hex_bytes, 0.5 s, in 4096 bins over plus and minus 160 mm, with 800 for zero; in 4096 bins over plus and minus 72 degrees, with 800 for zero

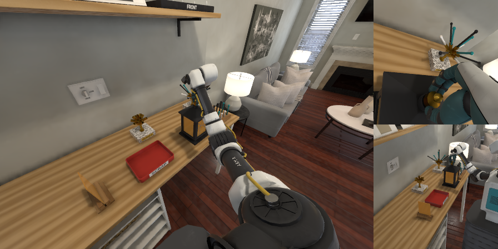R 57 366 670, 1 100 0, -22 0 98, 22, tips 15 29 124, 24 66 125, 5 65 124, -10 42 57, -22 41 52. Base. Head -37 38. Camera 625, 0 62 78, 100 0 0

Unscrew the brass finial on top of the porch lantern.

8077FC8018088042D2ED48008008008008008008008008007FA8097F4800800800800800800800800
